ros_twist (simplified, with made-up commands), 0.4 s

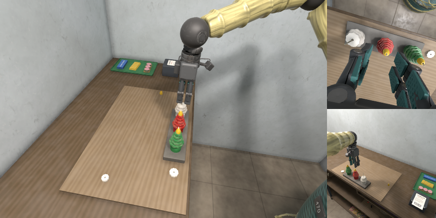R 668 -180 213, 1 0 -100, -26 97 0, 43. Camera 519 374 607, 30 -71 -64, -90 -42 5

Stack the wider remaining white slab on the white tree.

twist: {linear: {x: -0.068, y: 0.225, z: -0.005}, angular: {x: 0.01, y: 0.02, z: -0.06}}
gripper: {position: 0.043}
